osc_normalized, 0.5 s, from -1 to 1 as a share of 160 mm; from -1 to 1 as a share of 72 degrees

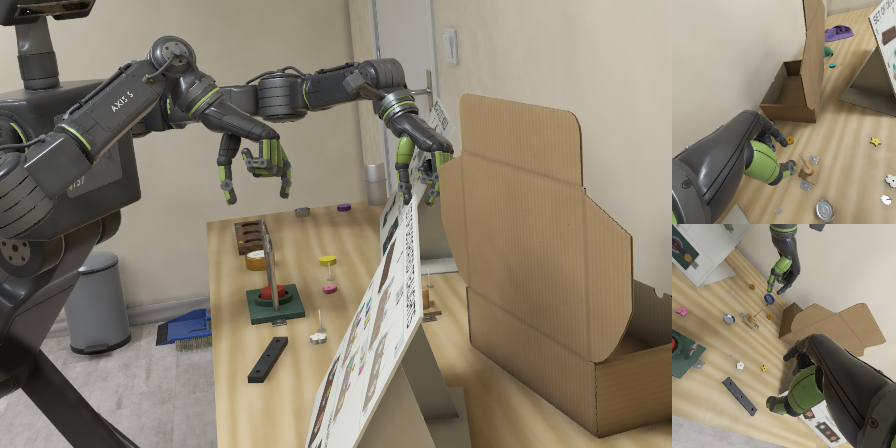R 504 -159 243, 7 -17 -98, 90 43 -1, 41, tips 15 9 125, 15 85 125, 6 44 74, -10 40 66, -21 39 59. L 690 30 186, -7 -32 -94, -97 26 -1, 13, tips 15 -27 124, 15 -66 125, 6 -44 75, -10 -40 66, -21 -40 59. Base. Camera 1107 -1318 525, -37 89 -25, 93 36 -10

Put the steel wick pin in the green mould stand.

[0.000, 0.000, 0.000, 0.000, 0.000, 0.000, 0.14, 0.000, 0.000, 0.000, 0.000, 0.000, 0.000, 0.000, 0.000, 0.000, 0.000, 0.000, 0.000, 0.000, 0.000, 0.000, -0.004, -0.090, -0.262, -0.002, 0.002, 0.000, 0.74, 0.000, 0.000, 0.000, 0.000, 0.000, 0.000, 0.000, 0.000, 0.000, 0.000, 0.000, 0.000, 0.000, 0.000, 0.000, 0.000, 0.000, 0.000]
